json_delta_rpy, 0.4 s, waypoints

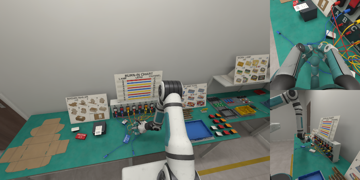R 511 107 128, 35 69 -64, 28 -72 -63, 20, tips 0 -17 146, 15 -5 147, 10 13 147, 12 -17 93, -15 -5 146. Base. Camera 26 173 1010, 76 -12 -64, -16 -99 0

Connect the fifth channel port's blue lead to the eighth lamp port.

{"arm": {"position": {"x": -38.4, "y": 77.0, "z": -20.0}, "rotation": {"roll": 0.7, "pitch": -0.2, "yaw": 29.0}, "thumb": {"thumb_x": 0.0, "thumb_y": 0.1, "thumb_z": 0.0}, "index": {"index_x": -0.6, "index_y": 0.1, "index_z": 0.0}, "middle": {"middle_x": -0.1, "middle_y": 0.0, "middle_z": 0.0}, "ring": {"ring_x": 0.5, "ring_y": -0.5, "ring_z": 0.3}, "little": {"little_x": 0.2, "little_y": -0.1, "little_z": -0.4}}, "base": {"forward": 0.3, "left": 0.0, "turn_left": 0.0}}
